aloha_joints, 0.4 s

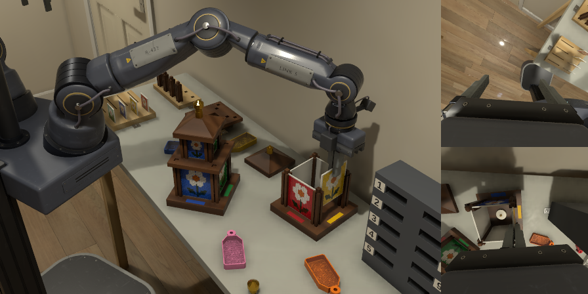R joints 46 54 -56 43 39 78 -65, 302 -754 157, -1 1 -100, -25 -97 -1, 2. L joints 6 8 -10 93 -19 74 -12, 401 382 334, 0 0 -100, 0 -100 0, 110. Torso joints 580. Base. Camera -635 -1119 885, 67 49 -56, 57 -82 -4
[0.107, 0.137, -0.181, 1.629, -0.324, 1.291, -0.208, 1.00, 0.803, 0.943, -0.971, 0.747, 0.676, 1.353, -1.143, 0.02, 0.580, 0.000, 0.000, 0.000]

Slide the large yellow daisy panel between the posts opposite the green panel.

[0.107, 0.136, -0.181, 1.630, -0.324, 1.291, -0.208, 1.00, 0.821, 0.996, -0.940, 0.766, 0.687, 1.278, -1.151, 0.00, 0.580, 0.000, 0.000, 0.000]
